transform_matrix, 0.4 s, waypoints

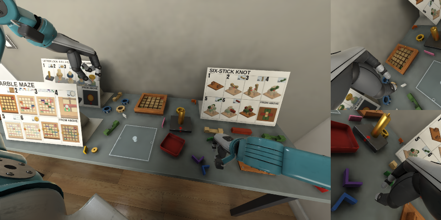R 473 -44 59, 1 0 -100, 89 45 0, 6, tips 15 31 124, 16 62 126, 6 44 74. L 381 423 327, 0 0 -100, -100 0 0, 6, tips 15 -31 124, 16 -62 125, 6 -44 74. Base. Head 27 41. Camera 172 38 500, 67 34 -66, 45 -89 0
right matrix: -0.449 0.893 0.005 0.473 0.893 0.449 -0.003 -0.044 -0.005 0.003 -1.000 0.059; gripper: 0.006; thumb: 0.015 0.031 0.124; index: 0.016 0.062 0.126; middle: 0.006 0.044 0.074
left matrix: -0.001 -1.000 -0.003 0.381 -1.000 0.001 0.000 0.423 0.000 0.003 -1.000 0.327; gripper: 0.006; thumb: 0.015 -0.031 0.124; index: 0.016 -0.062 0.125; middle: 0.006 -0.044 0.074
base: 0.000 0.000 0.000
head: 0.470 0.720

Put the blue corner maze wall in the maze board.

right matrix: -0.509 0.861 0.000 0.421 0.861 0.509 0.000 -0.024 0.000 0.000 -1.000 0.058; gripper: 0.008; index: 0.015 0.062 0.126; middle: 0.006 0.043 0.074
left matrix: -0.001 -1.000 -0.002 0.381 -1.000 0.001 0.000 0.423 0.000 0.002 -1.000 0.328; gripper: 0.007; index: 0.015 -0.061 0.125; middle: 0.007 -0.044 0.074
